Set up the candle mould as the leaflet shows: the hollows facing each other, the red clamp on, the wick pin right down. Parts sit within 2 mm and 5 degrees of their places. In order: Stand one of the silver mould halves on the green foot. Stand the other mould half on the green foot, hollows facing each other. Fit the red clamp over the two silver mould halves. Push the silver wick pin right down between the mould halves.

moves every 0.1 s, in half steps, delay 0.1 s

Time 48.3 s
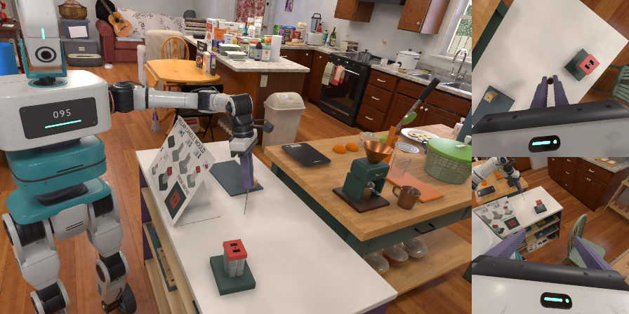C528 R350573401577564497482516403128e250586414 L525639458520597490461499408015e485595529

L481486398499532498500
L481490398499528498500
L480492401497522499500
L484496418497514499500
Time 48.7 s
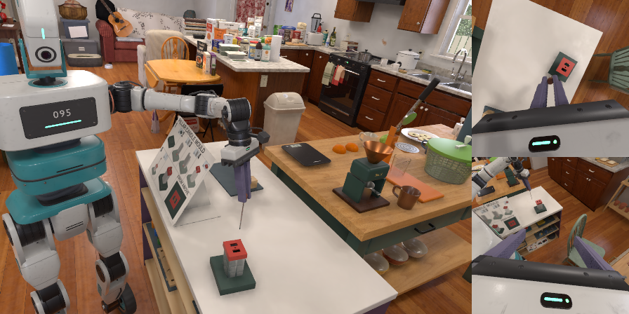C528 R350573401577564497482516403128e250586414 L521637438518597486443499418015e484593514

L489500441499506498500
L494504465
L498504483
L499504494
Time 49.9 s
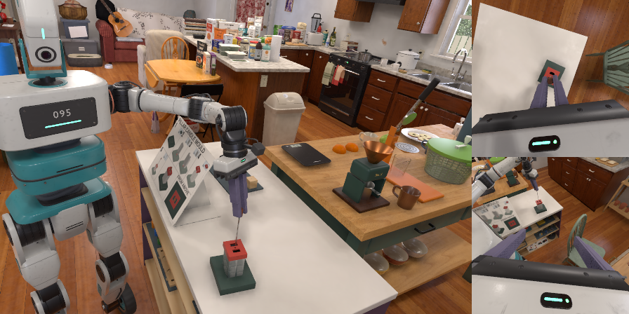C528 R350573401577564497482516403128e250586414 L518637423518597484438499422015e481592501

L499516503
L500520500
L500532500
L500546500
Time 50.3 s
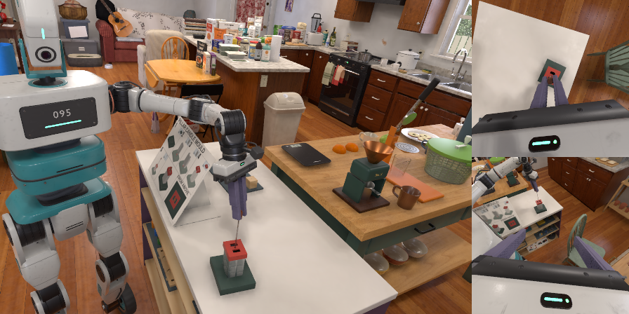C528 R350573401577564497482516403128e250586414 L518640424518597485438500422015e481594502

L500566500
L500578500
L500578500
L500570500
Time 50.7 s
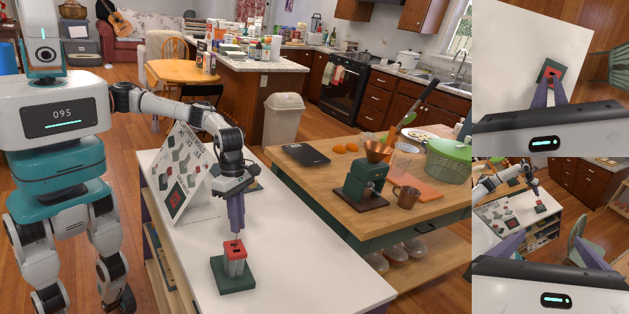C528 R350573401577564497482516403128e250586414 L518654424518597485438500422015e482600504

L500554500
L500536500
L500522500
L500516500
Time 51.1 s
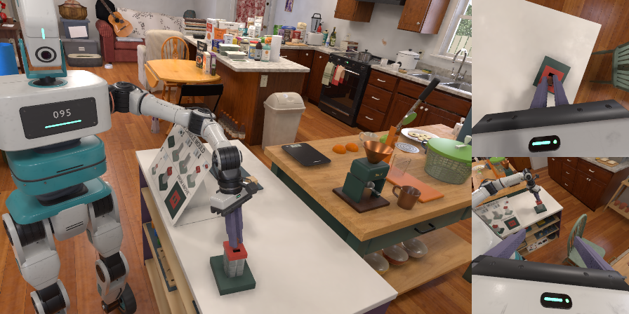C528 R350573401577564497482516403128e250586414 L518666423518597485438500422015e481606504

L500508500
hold
hold
L500504500501500502540
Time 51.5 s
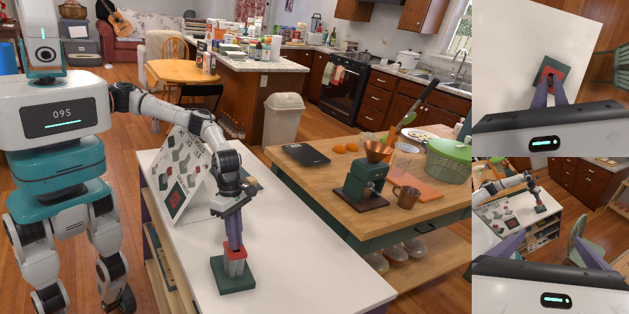C528 R350573401577564497482516403128e250586414 L518668424518597485438500422015e481606505

hold
hold
hold
hold
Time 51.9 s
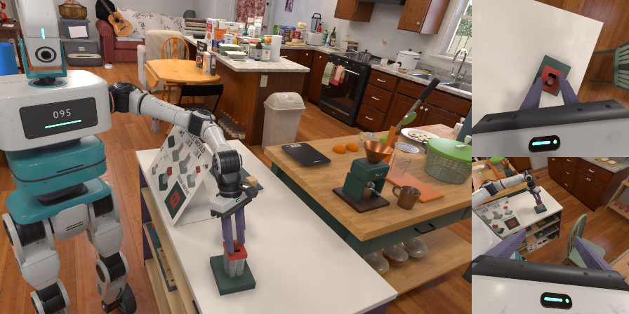C528 R350573401577564497482516403128e250586414 L518668424517597485438499422052e481607504

hold
L500484500
L500460500
L498442501499500498500
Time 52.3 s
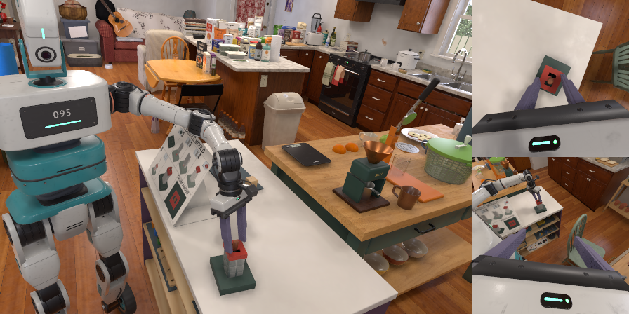C528 R350573401577564497482516403128e250586414 L518666423518597485438499422055e481606504

L494436505498500496500
L485438514495500494500
L473444527492500488500
L468454534491500487500
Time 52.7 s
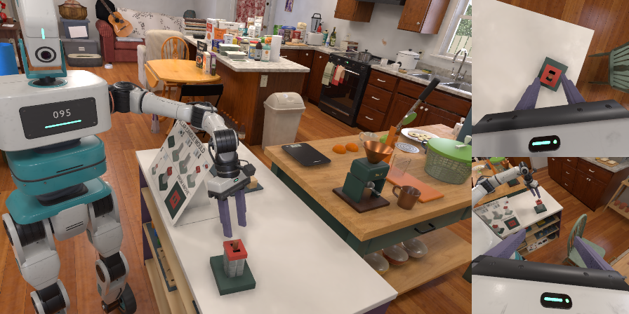C528 R350573401577564497482516403128e250586414 L516652426522596482438500422055e483601508

L468462531490500489500
L477476520492500493500
L489490510
L498500501
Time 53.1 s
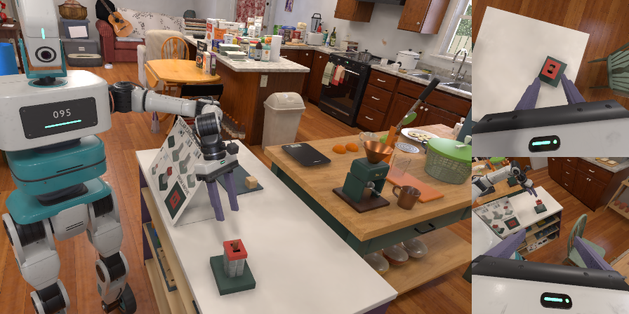C528 R350573401577564497482516403128e250586414 L510645431529593476438500422055e485600520

hold
hold
hold
hold
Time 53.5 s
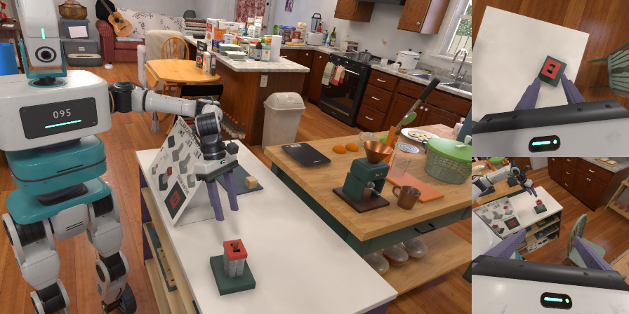C528 R350573401577564497482516403128e250586414 L510645431529593476438500422055e485600520

hold
hold
hold
hold
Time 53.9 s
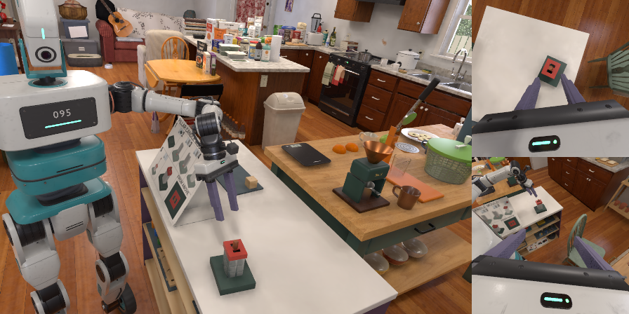C528 R350573401577564497482516403128e250586414 L510645431529593476438500422055e485600520

hold
hold
hold
hold
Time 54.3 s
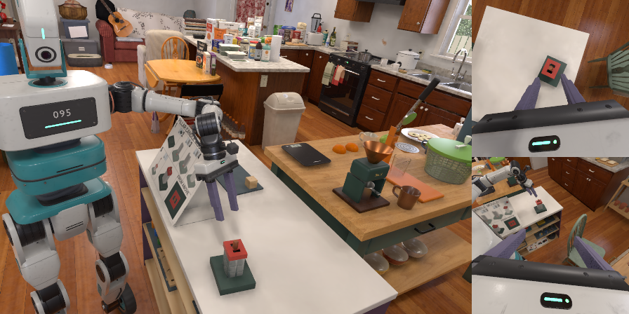C528 R350573401577564497482516403128e250586414 L510645431529593476438500422055e485600520

done
